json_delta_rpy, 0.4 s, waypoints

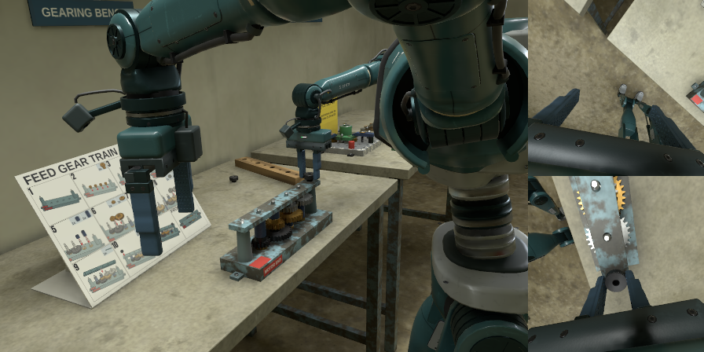R 359 -289 139, 0 0 -100, 97 -24 0, 31. L 370 380 290, 0 0 -100, 19 -98 0, 110. Base. Camera 97 792 492, 32 -90 -30, -94 -32 -6

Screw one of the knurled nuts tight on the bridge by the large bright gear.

{"right": {"position": {"x": 0.1, "y": 0.1, "z": 0.2}, "rotation": {"roll": 0.0, "pitch": 0.0, "yaw": -2.6}, "grip": 0.37}, "left": {"position": {"x": 0.1, "y": 0.0, "z": 0.0}}, "base": {"forward": 0.0, "left": -0.1, "turn_left": 0.0}}
